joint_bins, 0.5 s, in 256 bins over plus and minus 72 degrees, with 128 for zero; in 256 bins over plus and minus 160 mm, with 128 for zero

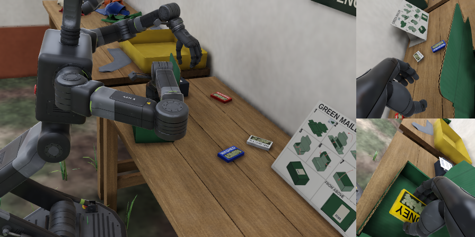R joints 95 35 -85 124 91 -57 0, 339 13 121, 0 0 -100, 1 100 0, 53, tips 15 9 124, 20 77 125, 4 77 125, -12 77 121, -28 90 109. L joints 91 50 -56 106 91 -76 5, 503 154 251, 6 -8 -100, -64 76 -10, 46, tips 15 -16 125, 21 -77 125, 4 -77 126, -13 -77 122, -28 -79 109. Torso joints 208. Base. Camera 96 -1359 851, 22 85 -49, 97 -20 9

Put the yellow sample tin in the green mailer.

114 128 119 126 110 136 126 101 128 128 128 128 128 128 128 128 128 128 128 128 128 128 128 128 128 128 128 128 128 128 121 128 128 128 128 128 128 128 128 128 128 128 128 128 128 128 128 128 128 128
